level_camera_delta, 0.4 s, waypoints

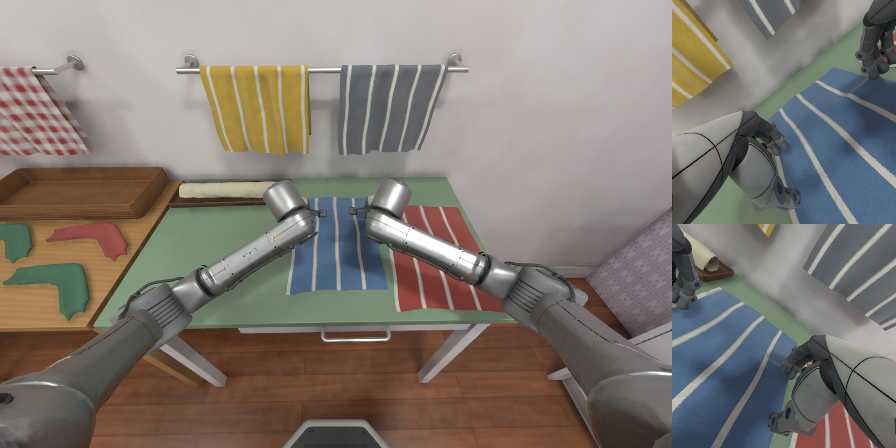R 110 578 549, 0 100 0, 0 0 100, 58, tips 13 14 134, 25 88 135, 7 88 135, -12 89 132. L -101 579 542, -1 100 0, -1 0 -100, 58, tips 13 -13 134, 25 -88 135, 7 -88 135, -11 -88 132. Base. Head 0 46. Camera 1427, 0 72 69, 100 0 0

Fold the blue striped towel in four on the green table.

R499532503500500500499t500500500i500500500m500501500r500500500 L499532498501499500501t500500500i500501500m500501500r500500500 B500500500
